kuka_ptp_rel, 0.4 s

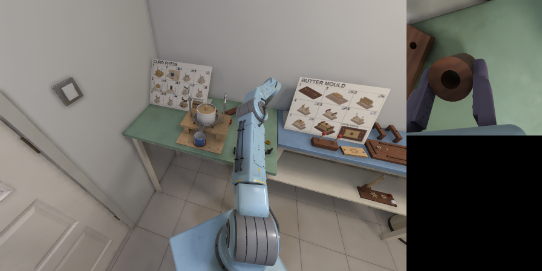R joints 28 74 -49 42 -106 -54 -7, 660 -548 84, 39 -37 -84, -69 -72 -1, 38. Torso joints 538. Base. Head -23 46. Camera 14 154 676, 64 -27 -72, -39 -92 0

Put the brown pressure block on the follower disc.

PTP_REL {A1 -3.50, A2 -3.94, A3 0.34, A4 7.93, A5 0.56, A6 2.29, A7 -5.77}
GRIP(0.9)
